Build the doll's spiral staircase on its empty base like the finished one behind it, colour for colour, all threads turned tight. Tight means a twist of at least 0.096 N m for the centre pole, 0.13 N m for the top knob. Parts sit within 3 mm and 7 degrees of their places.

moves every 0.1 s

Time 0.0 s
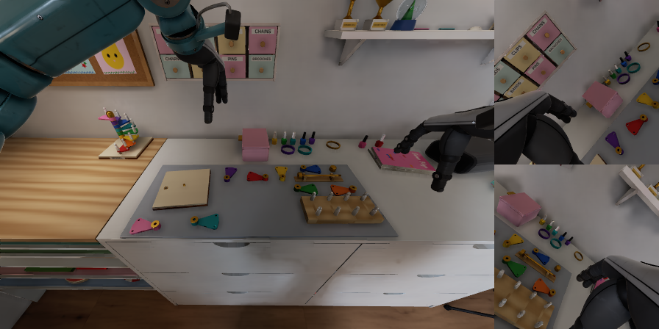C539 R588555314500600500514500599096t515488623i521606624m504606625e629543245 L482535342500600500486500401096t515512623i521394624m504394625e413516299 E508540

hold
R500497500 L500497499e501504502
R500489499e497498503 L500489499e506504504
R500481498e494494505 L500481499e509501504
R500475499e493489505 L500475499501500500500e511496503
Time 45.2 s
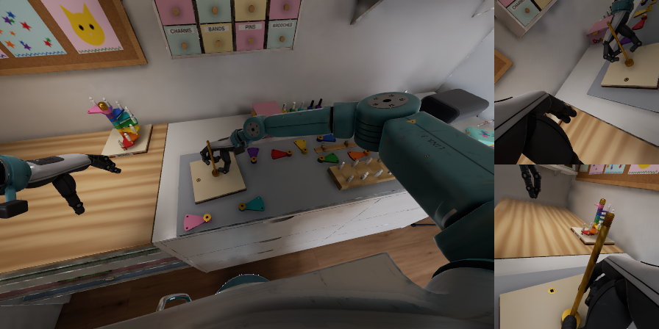C551 R470618335474589463414496551023t517520606i517574607m507543574e566553315 L407590300500600500478500402096t515512623i521394624m504394625e365540213 E488552

R500510500500486500500e490529493
R500511500500485500500e485524493
R499513500501480500500
R499515501501475500500
R499515500500474500500
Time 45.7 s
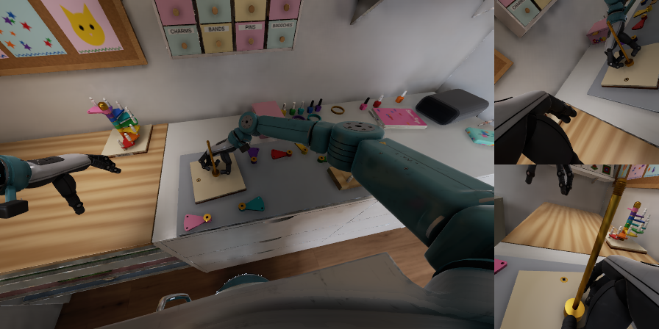C551 R470624335488589456402496519023t517520606i517574607m507543574e554565311 L407590300500600500478500402096t515512623i521394624m504394625e365540213 E488552

R499510499500479500500
R500505500501486500500
R501502501501493500500
hold
Rm499500501
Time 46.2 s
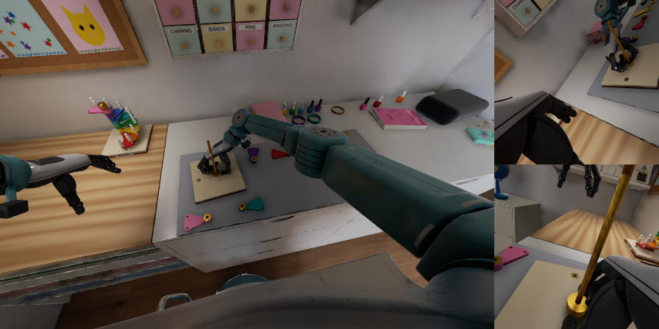C551 R470627335497589454400495496023t517520606i517574607m507543573e537565308 L407590300500600500478500402096t515512623i521394624m504394625e365540213 E488552

R501502500500500499500
Rm500500502
hold
Rt500503500i500497500
Rt500505500i500495500m500500501
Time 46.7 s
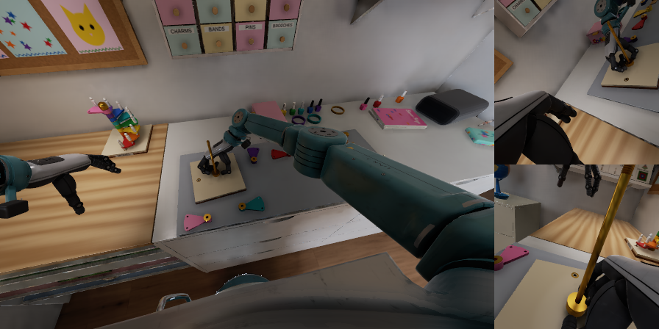C551 R470627335498589455400495496022t517521606i517573607m506543574e537565308 L407590300500600500478500402096t515512623i521394624m504394625e365540213 E488552

R501502500500501500500
Ri500495500
Rt500502500i500495500 L500500500
R501502500500502500500
Rt501502500i500501500
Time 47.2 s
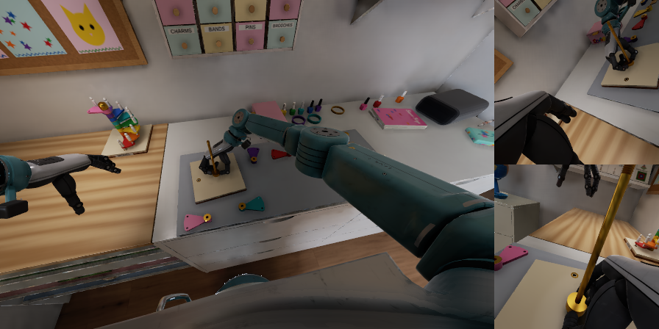C551 R470627335497589455400495497014t517526607i517566608m506543574e539565308 L407590300500600500478500402096t515512623i521394624m504394625e365540213 E488552

R501502500500503499500t500500499i500499499
R501503500500506499500t500502498i501495498m500500498
R501503501500515500500t500505498i501492497m500500497
R502502500500523500500m500500497e548502506
R502501500500528500500t500506499i501493498m500500497
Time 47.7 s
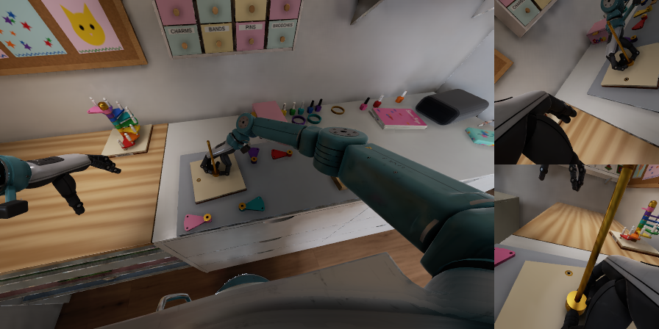C551 R470628335491589456401496513012t517527605i518564607m506543571e552566310 L407590300500600500478500402096t515512623i521394624m504394625e365540213 E488552

R502500499499526501500m500500497
R501500499499519501500m500500497
R501501500500514501500m500500497
R500501500500512500500t501505498m500500497e510489503
R500501500500512500500m500500497
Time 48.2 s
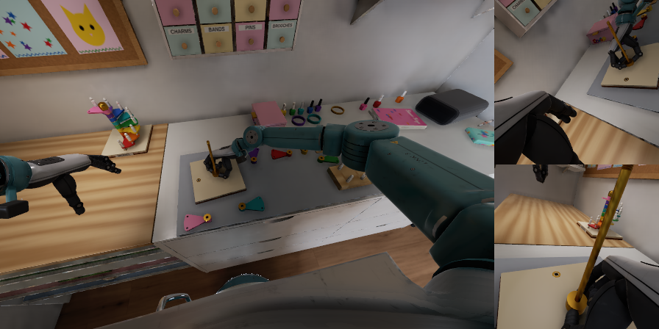C551 R470628336474589463413496550011t517528606i518565608m506544566e564563312 L406590300500600500478500402096t515512623i521394624m504394625e365540213 E488552

R500500500500512500500e504481506
R500501500500512500500m500501498
R500501500500511500500
R500501500500511500500e497479505
R500501498499512500500
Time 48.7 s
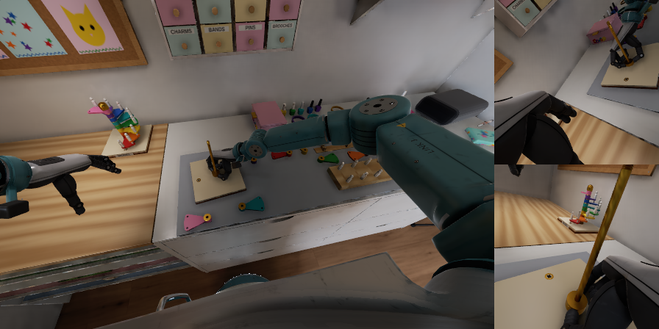C551 R470628336467589470426495567011t517528606i518565608m506544563e565552315 L407590300500600500478500402096t515512623i521394624m504394625e365540214 E488552

R500501497499513500500
R500501498499515500500
R500501499500516500500
R500501500500516500500
R500501500500516500500
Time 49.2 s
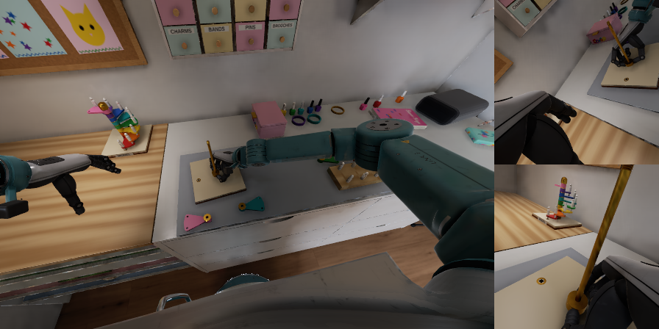C551 R470628336460589479446496584011t517529606i517565608m506545563e571564311 L407590300500600500478500402096t515512623i521394624m504394625e365540213 E488552

R500501500500519500500e500521491
R499502499500530499500
R499501499500543500500
R500501499500550500500e465535482
R499501499500552500500
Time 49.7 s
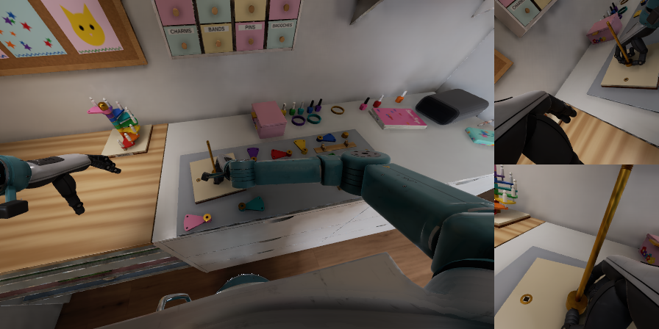C551 R470628336455589506504496600011t517529606i517565608m506545563e563579303 L406590300500600500478500402096t515512623i521394624m504394625e365540213 E488552

R499501500500552500500e442521482
R499501500500552500500
R499501500499552499500e432499484
R499501499499549499500e435482491
R500501499500531499500
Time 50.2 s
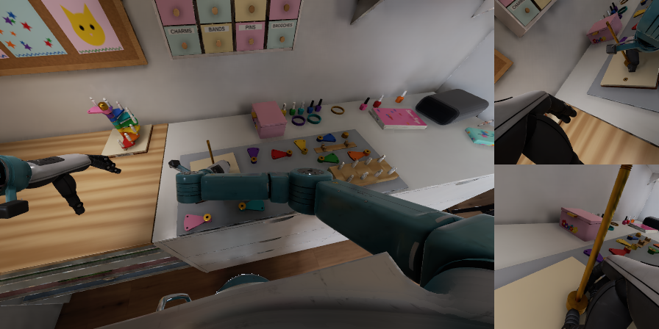C551 R470628337476589540582496557011t517529606i517565608m506545563e532582295 L407590300500600500478500402096t515512623i521394624m504394625e365540214 E488552

R501500499499512499500
hold
hold
Rt500503499i501494497
R501500500500499500500t500501500i500498499
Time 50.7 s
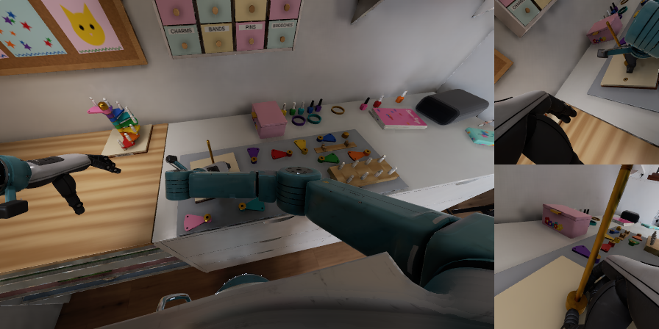C551 R470627337481589542587496548011t517529606i517565608m506545563e528581294 L407590300500600500478500402096t515512623i521394624m504394625e365540213 E488552

R501500500500498500500t500499500i500501500
R501501500500494500500t500499500
R501501502500477500500t500498500i500502500e530498515
R502501502500459500500t500497500i500502500
R502500501500451500500t498494500i499506500m500500502e563490525
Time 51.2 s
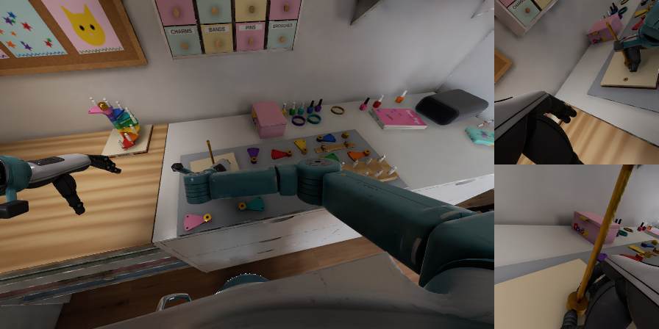C551 R470628337466589531560495580016t518525606i517568608m506545563e540580300 L407590300500600500478500402096t515512623i521394624m504394625e365540213 E488552

R502501500499449500500t498491501i499507500m500499505
R500501500499448500500t498491501i499505499m500500506e558477519
R500501500500448500500t498493500m500500506
R501502500500447500500m500500506e540468513
R501502500499449500500t497498499
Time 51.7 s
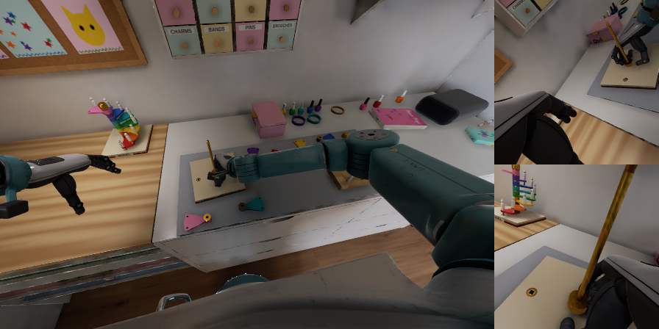C551 R470628336456589491471496596027t518517607i516574607m506544571e567568310 L406590300500600500478500402096t515512623i521394624m504394625e365540214 E488552

R501501501499462500500
R500501502500475501500t497500499m500500503
R499502501500481501500t498500499m500500503e488471510
R498502499500482501500t499501499m500501504
R497502499499482500500
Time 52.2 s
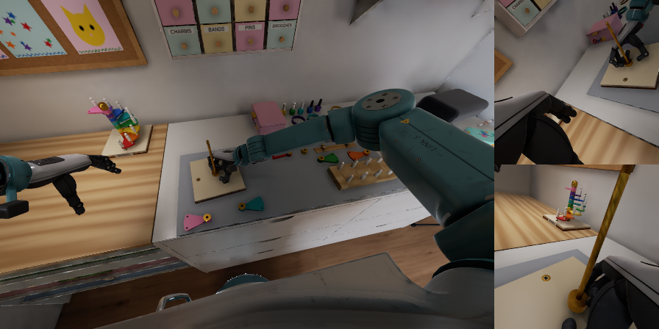C551 R470627335463589472433496574026t516518606i516574607m507543573e565550315 L406590300500600500478500402096t515512623i521394624m504394625e365540213 E488552

R497502500500482500500t500501499
R496501502501481501500t501501499m499501504e451465500
R497500501501479500500t501501500e466486497
R498501499500477499500m499501504e477503497
R498502498499477499500
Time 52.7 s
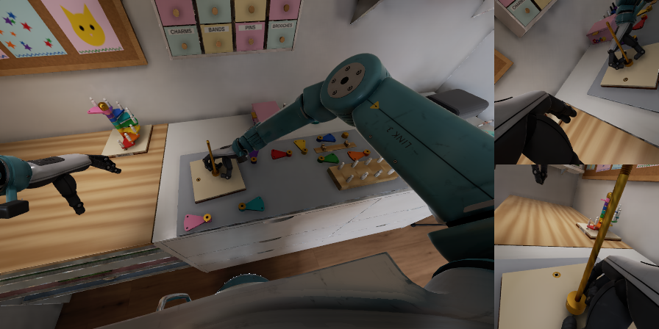C551 R470627336475589462411494545025t517519606i516574607m506543575e547537316 L406590300500600500478500402096t515512623i521394624m504394625e365540213 E488552

R498502498499477499500t500501500
R497502498500477499500e484522496
R497502498500478499500
R498502498500478500500e479530491
R497502497500478500500m501500502
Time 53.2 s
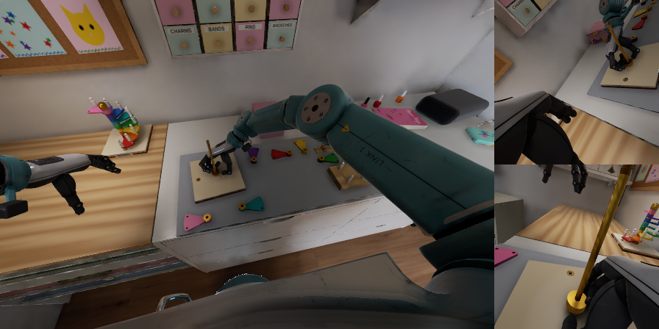C551 R471627336493589455400495506024t517520606i516574607m505543575e538547313 L407590300500600500478500402096t515512623i521394624m504394625e365540213 E488552

R498502497499485499500
R498502496499493499500
hold
Rm500501502
Ri500499500
R498502497500500500500t500504500i500495500m500501500
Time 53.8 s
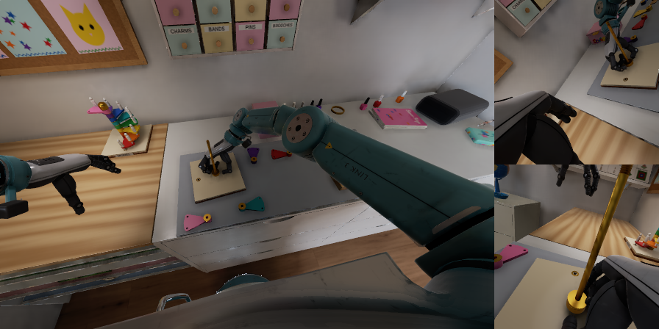C551 R471627336498589455400496497023t517520606i516573607m507543574e531555309 L407590300500600500478500402096t515512623i521394624m504394625e365540213 E488552

R498502498
R498502498500501500500i500495500e502505500
Rt500503500i500498500m500500501e504504501
R498502499500501500500i500501500
R498502499500501500500t501502500
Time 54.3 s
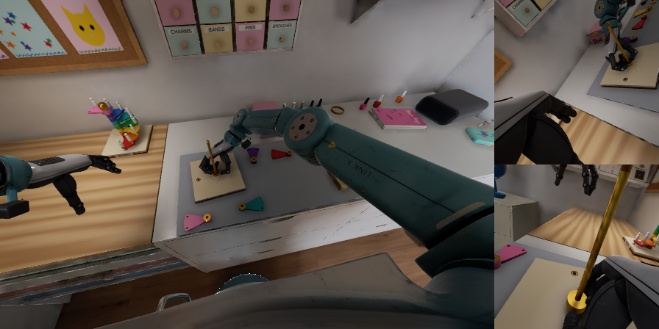C551 R471628336497589454400496498016t517525606i517569608m507544573e533556309 L406591300500600500478500402096t515512623i521394624m504394625e365540213 E488552

R499502499500502500500t501503500
R499501498500504500500t501503500
R500502499500511500500t500503500e525487511
R500502499500519500500t500503500e539484514
R500501498500524500500
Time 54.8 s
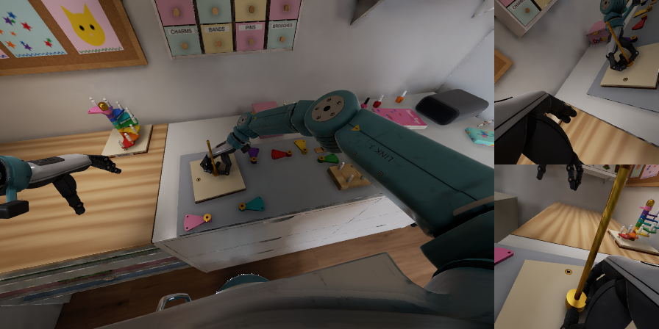C551 R471628336488589456402496519013t517529606i517570608m506544574e542551314 L407590300500600500478500402096t515512623i521394624m504394625e365540213 E488552

R499500497500527501500t500497500i500499500e536486509
R498500497500534501500t500499500i500497499m500499499
R498500497500542501500t501502499i501495498m500500497
R499500497500548501500t501506499i501494498
R499500498500551501500m500500497e503493501
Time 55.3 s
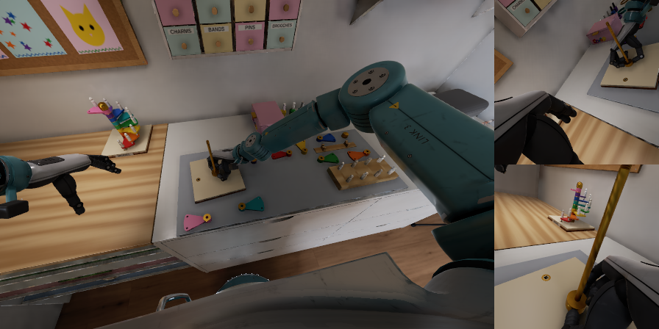C551 R470628336461589475438495579013t516528606i517566606m507544571e556540317 L406590300500600500478500402096t515512623i521394624m504394625e365540213 E488552

R499500498500552500500t501507499i501495499m500500497e505519499
R500501498500551499500t502507498m500500497e498535496
R500501498500551499500t502507498m500500497e484540493
R499501498500552500500i500494498m500500497e474551487
R499501498500552500500t501507497i501494498m500500497e467559479
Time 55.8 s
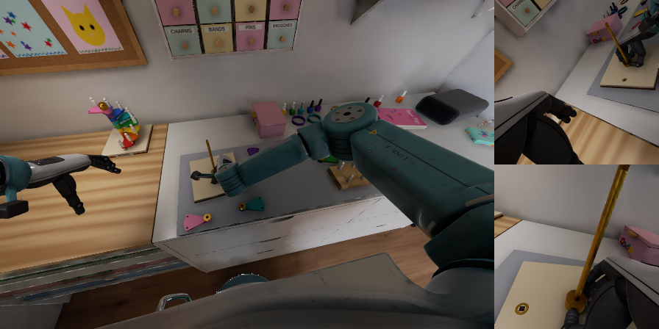C551 R470628337457589516526496596012t517529606i517566607m507544567e552556314 L407590300500600500478500402096t515512623i521394624m504394625e365540213 E488552

R500501499500552500500m500500497
R499501499500552500500e447536470
R499500500501551500500m500501498e444533462
R500501499500537500500
R502501499500517499500
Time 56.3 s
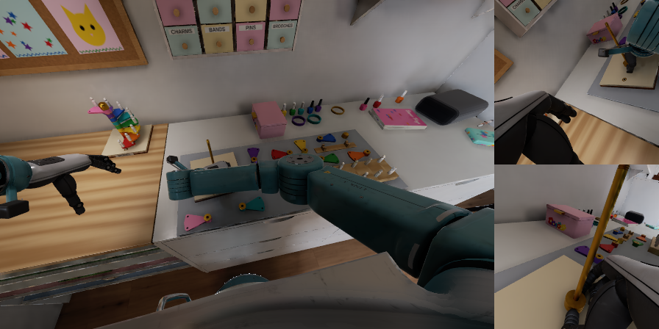C551 R470628337481589541587496549012t517528606i518566607m507545563e529576299 L407591300500600500478500402096t515512623i521394624m504394625e366540214 E488552

R502501499
hold
Rt501507498i500495498m500500499
R500501500t500503499i500498499
R499501501500499500500t500499500i501500500m500500501
R499501501500498500500i501501500m500500501
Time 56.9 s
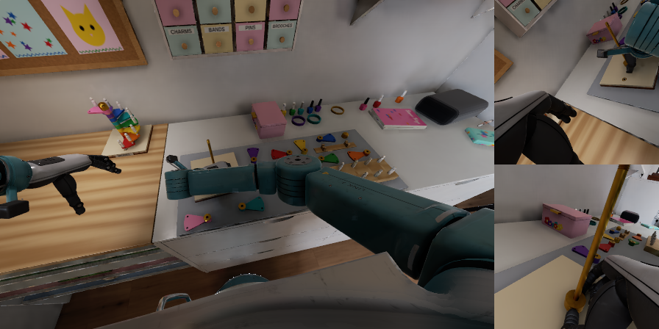C551 R470628337481589541587496548013t517528606i518566608m507545563e527576298 L407590300500600500478500402096t515512623i521394624m504394625e365540214 E488552

R500501501500496500500t500497500i500502500
R499501502500482500500t500497501i500503500
R500501502500464500500t499495502i499504500
R501501501500452500500t499492501i499506500m500499504e558490525
R502501500500448500500t498491500m500498507
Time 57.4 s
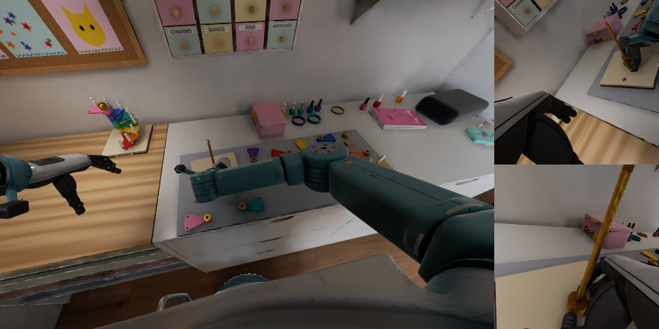C551 R470628338463589526550495587021t518522606i517572608m507544566e543574305 L406590300500600500478500402096t515512623i521394624m504394625e365540213 E488552

R501501500500448500500t498492500i499503500m500498508e558478519
R500501500500448500500t497495500m500500506
R500502500499447500500t498497500e542470512
R500503499499447500500m500500503e526463512
R500503499499453500500t499500500m499500503
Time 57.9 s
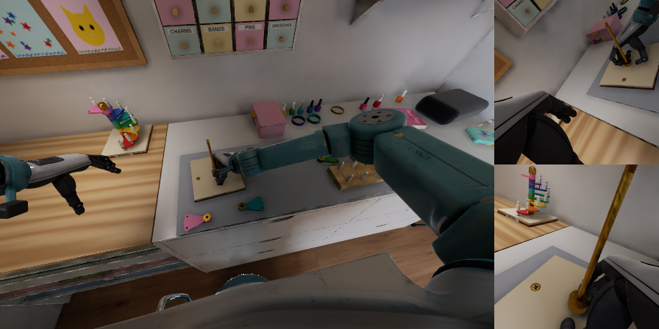C551 R469627336458589485460496591027t517517607i517574608m507543571e566559313 L406590300500600500478500402096t515512623i521394624m504394625e365540213 E488552

R499503499499461501500m499501504
R498503499500466501500t499501499
R497502500501465501500t499501499m500501505e446452504
R496501501501462501500t499502499e443473498
R497501499500460500500m500501506e456504495
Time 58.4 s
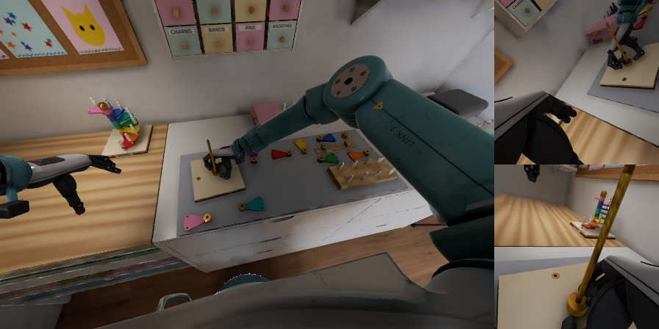C551 R470627337474589463412494547025t517519606i517574608m506543573e549538316 L407591300500600500478500402096t515512623i521394624m504394625e365540214 E488552

R499502498499467499500t500501500
R501503497499475498500e480522494
R500503497499480499500m500501504
R499503497499481499500e482529491
R498503497500481499500
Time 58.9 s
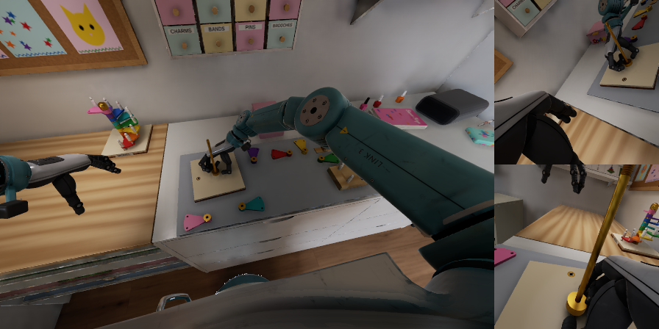C551 R470627336491589456401495510025t517519606i517574608m506543575e537548313 L407590300500600500478500402096t515512623i521394624m504394625e365540213 E488552

R499504496500485499500
hold
R500503496499497500500
hold
hold
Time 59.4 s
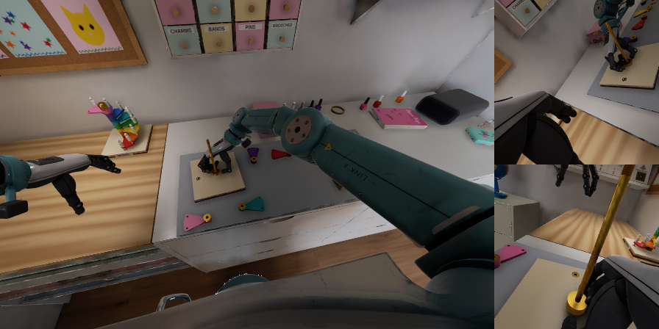C551 R471627336497589455400495497025t517519606i517574608m506544575e531556309 L407590300500600500478500402096t515512623i521394624m504394625e365540213 E488552

hold
R499504497t500504500i500495500m500500501
R499504499499500499500m500500499
R499504499499501499500i500495500
R500503499500501500500t500502500i501495500
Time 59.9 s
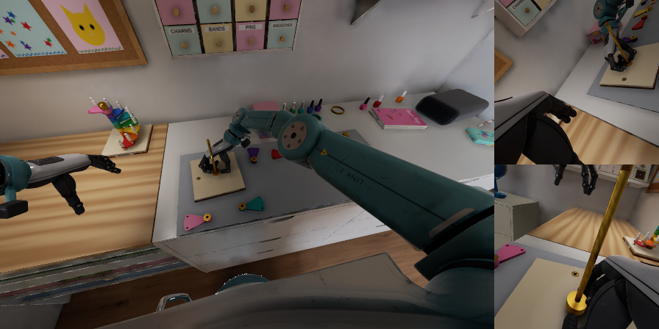C551 R470627337497589455400496498018t517523606i517569608m506544573e530558308 L407590300500600500478500402096t515512623i521394624m504394625e365540213 E488552

R500502499500501500500t500503500i500495500e507498503
R500502499500501500500i501495500e507500502
R501502499500503500500t500503500i500501500m500500502e509497505
R501502499500505500500t500503501i500501500e515491508
R501502499499512500500t501504500e528484513
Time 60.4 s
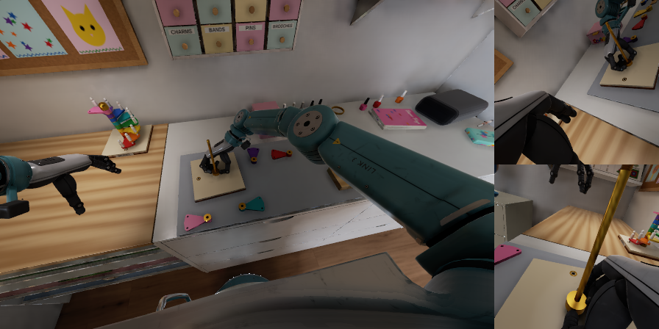C551 R470628337495589455400496502014t517526606i517567608m506544573e535556310 L407591300500600500478500402096t515512623i521394624m504394625e365540214 E488552

R501503499499519500500t501504500e539481514
R501502498500523500500t500500499i500498499
R500501497500524500500t500502500i501494498m500500498
R499501496500530501500t500504499i501492497m500500497
R499501496500540501500t501505499m500500497
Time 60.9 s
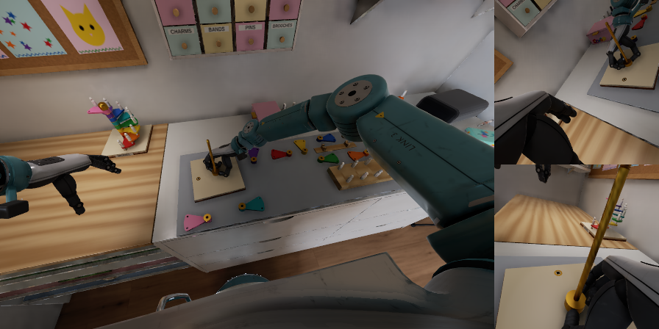C551 R470628337474589463414495550012t516528605i517565608m506544572e552545316 L406590300500600500478500402096t515512623i521394624m504394625e365540213 E488552

R499501496500548501500t501506499m500500497
R498501496499551501500m500500497e507494501
R499501497500552501500m500500497e506516499
R500502497500552500500m500500497e499534496
R500502497499552499500e484541493
